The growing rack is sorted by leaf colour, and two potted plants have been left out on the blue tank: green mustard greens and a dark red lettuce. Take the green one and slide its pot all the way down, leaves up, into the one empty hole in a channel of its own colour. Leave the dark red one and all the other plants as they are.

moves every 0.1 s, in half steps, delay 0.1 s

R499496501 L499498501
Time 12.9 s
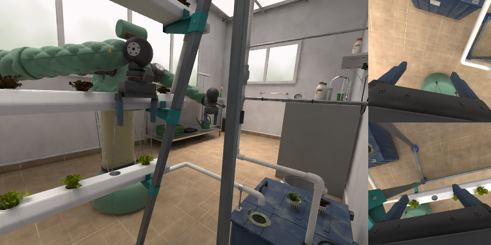C509 R465525381500600500432500426110e340482400 L550550533500600500432500426110e557508658

R503486500 L507494493499498499500
R509468498499500499500 L521490481497492497497
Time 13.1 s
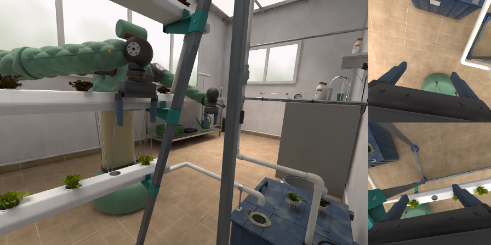C509 R465524381500600500432500426110e341482400 L550549532500600500433500426110e557508657

R513456494493500493500 L536484465495486494500
R512456492487500485500 L549480453493484493500
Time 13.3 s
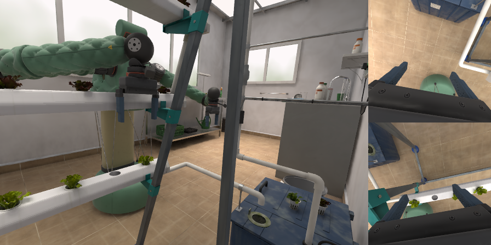C509 R466520380502600498432500426110e341481400 L554548529502600498436500423107e558509655

R510462493482500481500 L558474442492480491500
R507470496480500478500 L562470438491478490497
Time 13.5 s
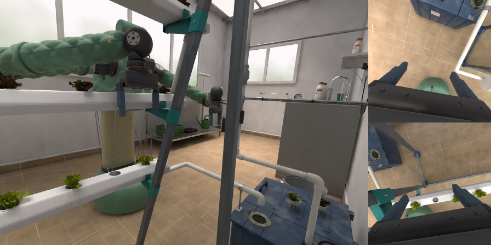C509 R467517380507600494432500426110e340481400 L559547524504600497440500420107e558509652

R504476496478500476500 L562472438492478488500
R502476496478500476500 L562472441492478488500
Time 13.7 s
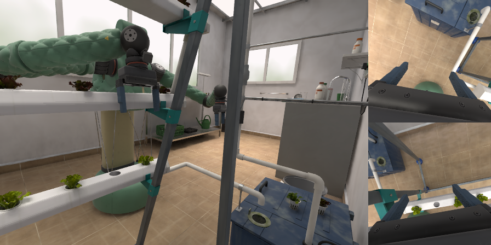C509 R468514379515598486432500426110e337480400 L565544517508600494447499415104e559510646

R497472497478500476500 L564472439492478488500
R492464500478500476500 L565472438491478487496e510496434
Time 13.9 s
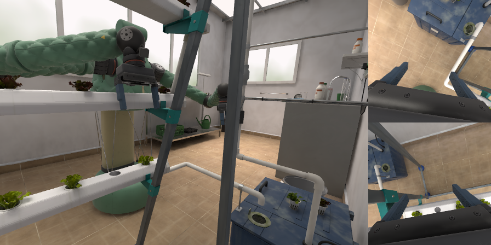C509 R468511378525594477432500426110e330480401 L574541509513599492456499410104e560510637

R482448501478500476500 L565472438491478487500
R472434502477500475500 L564472439492478488500
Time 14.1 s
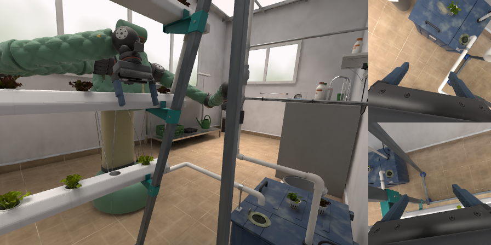C509 R467508378531591471432500426110e327479401 L579539504517598491461498408100e561510634

R460422501477500475500e434472514 L562474441492480488500
R452410503477500475500 L562472441492480488496
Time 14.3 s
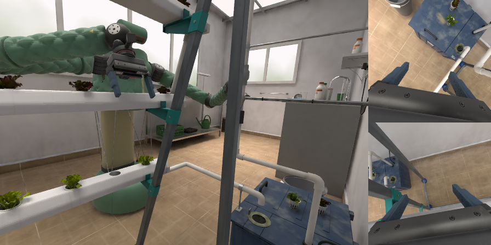C509 R464501378539585464432500427110e320477403 L586536497521597490469497405100e562509628

R442404507480498478500 L564472442492478488500
R432410511484496482500 L565472441492478488500
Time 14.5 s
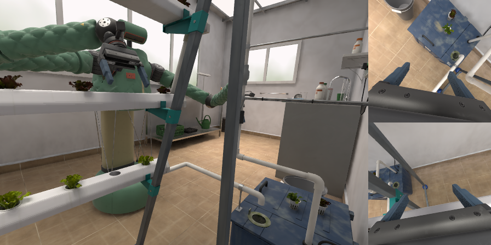C509 R458491378546578457432500426110e311473405 L592534491526596489476496403096e562509621

R421420515491496490500 L565472441494478487500e502484425
R414434519497494497500 L565472441492478485497e502478425
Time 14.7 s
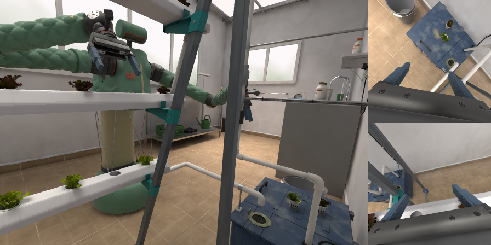C509 R451482379551573454433500425110e301468408 L599531484530595489484494401096e563508614

R407446520503492503500 L565472441492480485500
R397458524508490509500 L566472442494480487500
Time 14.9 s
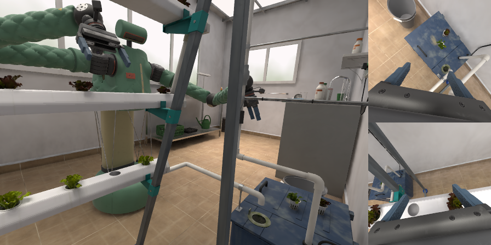C509 R441476381552572455435500424110e292463413 L606528478536593490492492401093e563505607

R397468526513488515500 L562470443494480487500
R395472528513488518500 L562472443494478487496
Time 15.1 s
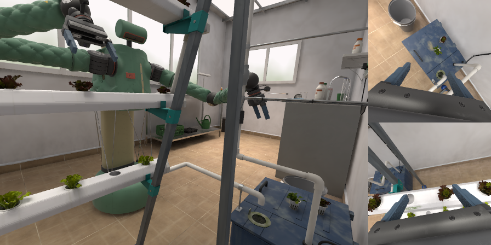C509 R430472383551576459438500422110e281457419 L613526472540591491499491400093e563503599

R393472528513488520500 L565472441494478487500
R393474528513488520500 L565472444495480486500e487464409
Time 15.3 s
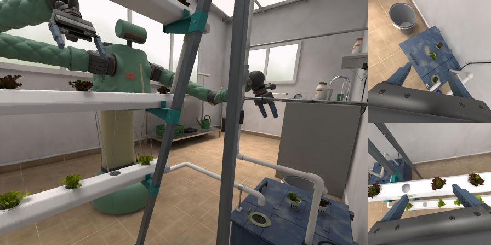C509 R416469387547582467442499418110e269450428 L622522464546588493508488401089e561499586

R391472526515488519500 L565472444495480486500e484458409
R390472527513488520500 L565468444495478486497e478456401
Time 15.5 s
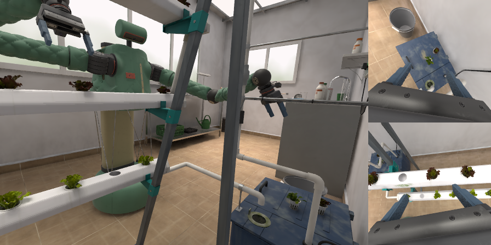C509 R405467389542586473446500416110e262445435 L628520457551586495515486402089e560495578

R397474526512488519500 L562470446495480486500e472456398
R405476524511490517500e466486539 L560472448495482486500e469452395
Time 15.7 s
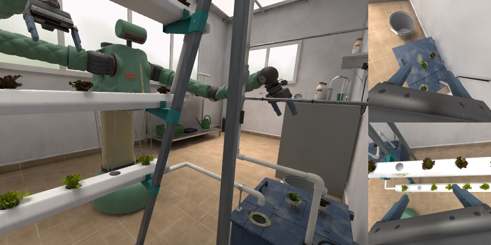C509 R394464392537590478450500414110e256441442 L635517451555584498522484404086e558490569

R424480518509492516500e478494526 L550476457495484488500
R447486513505494512500 L537482469498488491500
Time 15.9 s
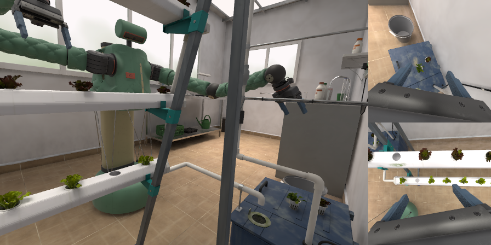C509 R387462393534592481452500412110e253441445 L640515447558582500526482405086e557488564

R471492510504496507500 L521488484497494494500
R487494506 L509494495
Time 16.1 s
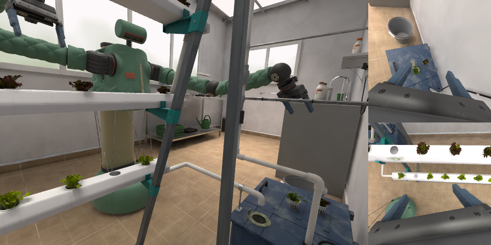C509 R382462394531594484454500411110e250439448 L643514444560580502529480406086e554483556

hold
hold
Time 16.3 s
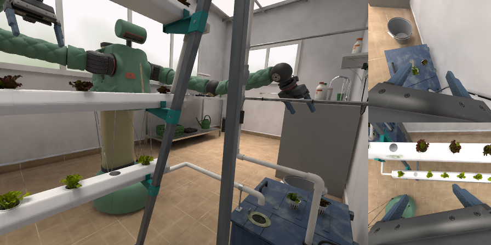C509 R381461394530594484454500411110e250439448 L644514444560580501529480407086e554483556

hold
R500496503
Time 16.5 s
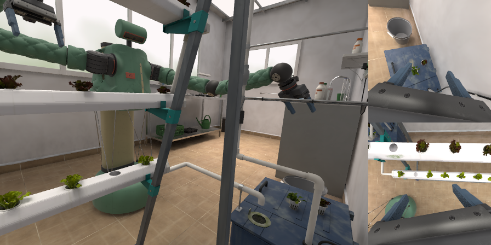C509 R381461394530594484454500411110e250439448 L643514443560580501529480406086e554483556

L498496504
R500494506 L500496506
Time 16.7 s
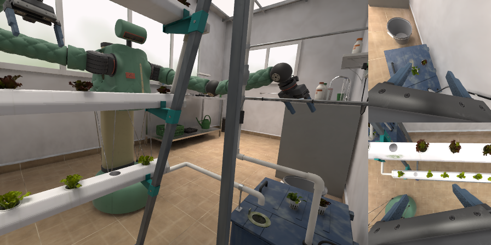C509 R381461394530594484454500411110e250439448 L643514444560580501529480407086e554483556

R500492506 L498494507
hold
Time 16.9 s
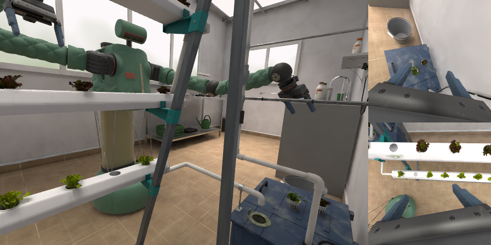C509 R381461395530594484454500411110e250439448 L643513444560580501529480407086e554483556

hold
L500498503
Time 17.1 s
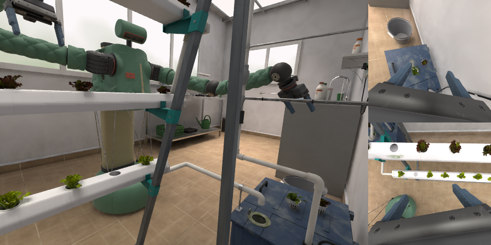C509 R382461395530594484454500411110e250439448 L643513444560580501529480407086e554483557

hold
R500498503 L500500503
R500504503e510512488 L500504503e490502480
R500510503e510520488 L500510503e490510480
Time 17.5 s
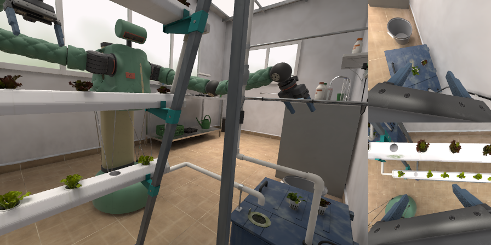C509 R381461395530594484454500411110e250439448 L643513444560580501529480407086e554483557

R500516503e510528488 L500516503e491518481
R500522503e510532488 L499522501e491524481
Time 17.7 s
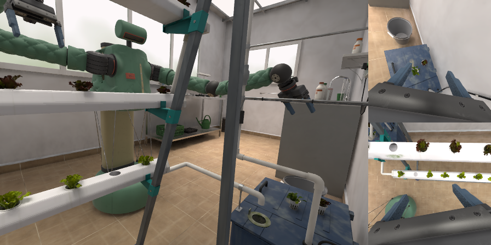C509 R381463395530594484454500411110e250442448 L644515444560580501529480407086e554486556

R500528503e509538489 L498530504e491530481
R498536504e509542489 L498536504e489534483
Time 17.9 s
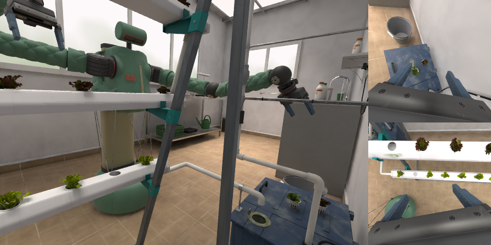C509 R382465395530594484454500411110e250444448 L644518444560580501529480407086e554487556

R501542504e506538492 L500542503e488536481
R500544503e506536492 L499544501e490538480
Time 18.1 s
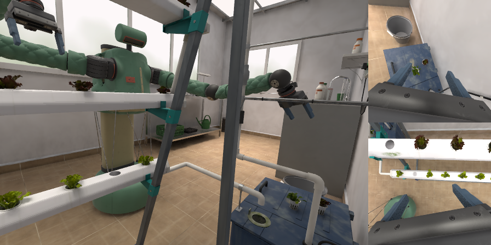C509 R381470395530594484454500411110e250449448 L644523444560580501529480407086e554493556

R500538503e508542490 L498540504e491538481
R500534503e509542489 L498534504e492534483
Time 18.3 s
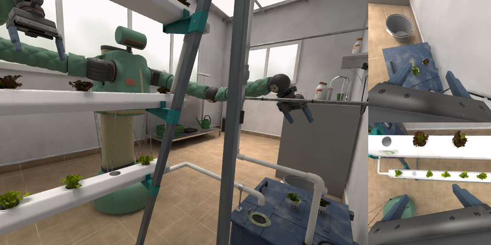C509 R381476395530594484454500411110e250453449 L643528444560580501529480407086e554498556

R500532503e509542489 L500534503e491534481
R500536503e509546489 L500536503e491538481
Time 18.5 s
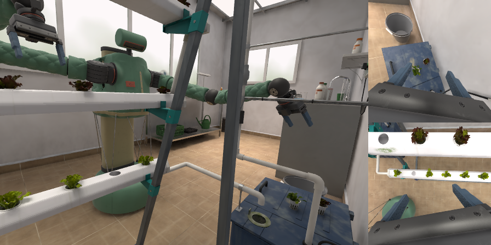C509 R382479395530594484454500411110e250457449 L643532444560580501529480407086e554502556

R500538503e509548489 L500540503e491540481
R500540503e509546489 L499540501e491540481
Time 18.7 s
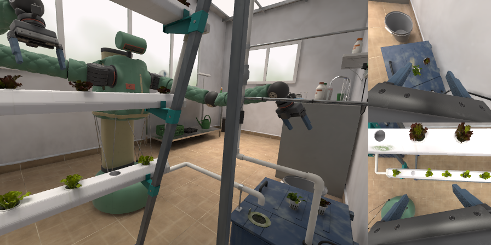C509 R382484395530594484454500411110e250462449 L644536444560580501529480407086e554506556

R500538503e509546489 L497540503e492540483
R500538503e508550488 L498538504e491540484
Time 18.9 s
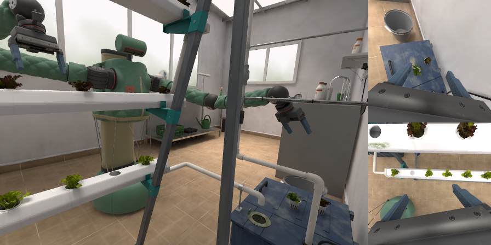C509 R382487395530594484454500411110e250464449 L644540444560580501529480407086e554508556

R500532503e508544488 L500532503e492534483
R500534503e509542489 L499534501e491536481
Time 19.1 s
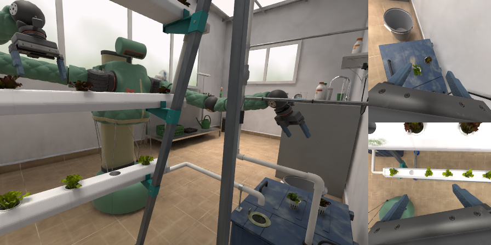C509 R382493395530594484454500411110e250470448 L644545444560580501529480407086e554515556

R500536503e508544490 L500536503e491538481
R500538503e509546489 L500538503e491540484
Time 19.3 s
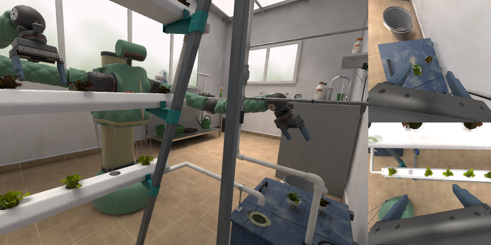C509 R382496395530594484454500411110e250472449 L643548444560580501529480407086e554517556

R500540503e508546490 L500540503e491540484
R500534503e508542490 L497536503e491536484
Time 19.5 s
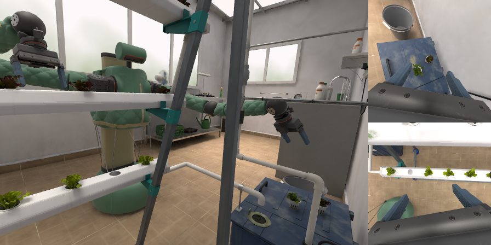C509 R382500395530594484454500411110e250477448 L644553444560580501529480407086e554521556

R500532503e508538490 L497532503e491532484
R499526501e508534490 L500526503e492528483
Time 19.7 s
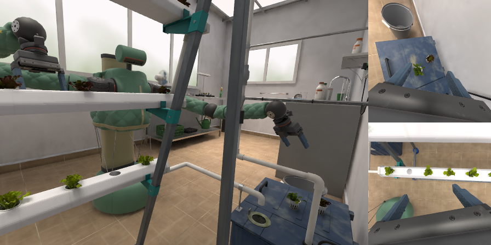C509 R382504395530594484454500411110e250481448 L643557444560580501529480407086e554526556

R499530501e508536490 L500532503e492532483
R500530503e508538490 L500532503e494532484
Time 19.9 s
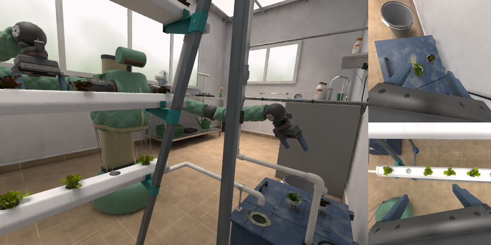C509 R382508395530594484454500411110e250484448 L643560444560580501529480407086e554529556

R500534503e508540490 L499534501e492534485
R500532503e508542490 L500532503e492534485
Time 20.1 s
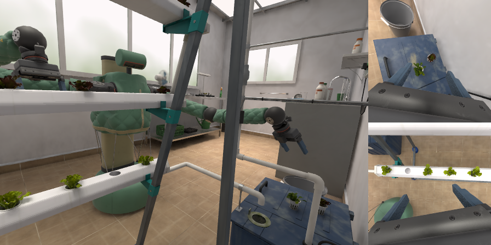C509 R382512395530594484454500411110e250490448 L643565444560580501529480407086e554534556

R500532503e508540490 L499534501e491536484
R500532503e508540490 L500532503e492536485
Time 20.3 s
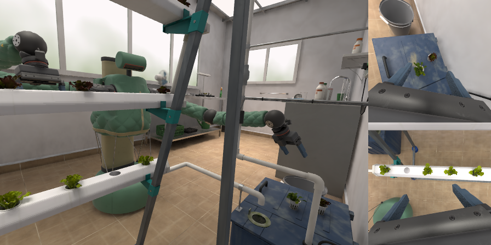C509 R381515395530594484454500411110e250492448 L643568444560580501529480407086e554536556

R500534503e508544490 L500534503e492538485
R500538503e508544490 L500536503e492538485
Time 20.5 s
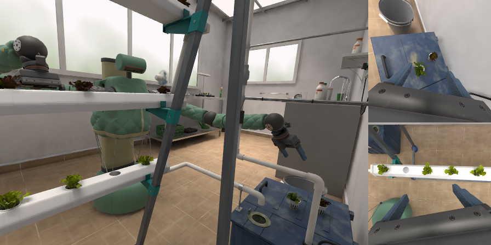C509 R381519395530594484454500411110e250496448 L643572444560580501529480407086e554540556

R500536503e508542490 L499536501e492536485
R500534503e508540490 L499534501e492536485
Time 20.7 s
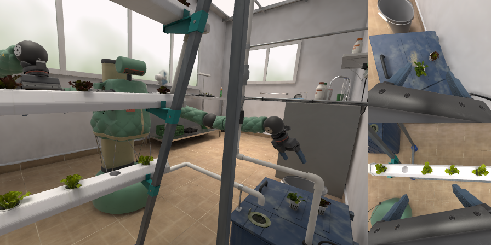C509 R382523395530594484454500411110e250500448 L644576444560580501529480407086e554544556

R500532503e508540490 L500532503e492536485
R500534503e506540492 L500536503e492538485
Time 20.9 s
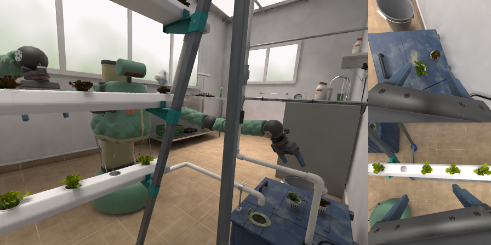C509 R382527395530594484454500411110e250504448 L643580444560580501529480407086e554548556

R500536500e506542492 L500538503e492538485
R500534500e508542490 L499534501e494536487
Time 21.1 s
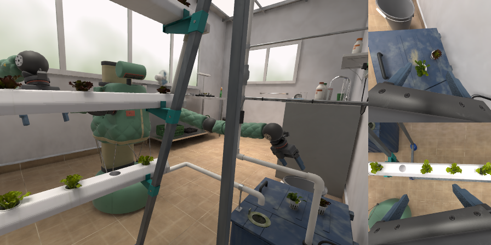C509 R382532395530594484454500411110e250510448 L644585444560580501529480407086e554554556

R500534503e506542492 L499536501e494538487
R498538504e506544492 L500538503e494540487
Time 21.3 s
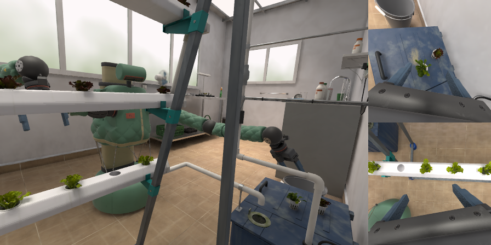C509 R382535395530594484454500411110e250512448 L643588444560580501529480407086e554556556

R500536503e506546492 L500538503e492542485
R501536501e508544490 L499536501e492540485
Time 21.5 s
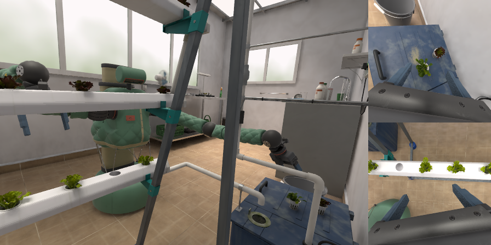C509 R381540395530594484454500411110e250516448 L643592444560580501529480407086e554561556

R500534503e506542492 L499536501e494538487
R500538503e506544492 L500538503e494540487
